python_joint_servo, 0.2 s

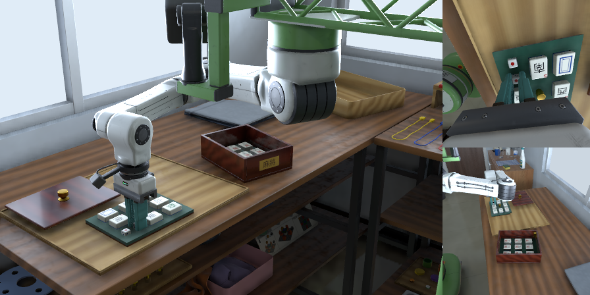R joints 26 83 -101 118 -102 84 5, 631 197 34, 0 0 -100, 100 -3 0, 15. Torso joints 311. Base. Camera -253 926 675, 60 -70 -38, -76 -65 -1
arm.servo_j([0.453, 1.445, -1.754, 2.058, -1.773, 1.467, 0.091])
arm.gripper.move(0.015)
torso.move(0.311)
base.move(0.000, 0.000, 0.000)

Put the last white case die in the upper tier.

arm.servo_j([0.454, 1.445, -1.755, 2.057, -1.773, 1.467, 0.090])
arm.gripper.move(0.030)
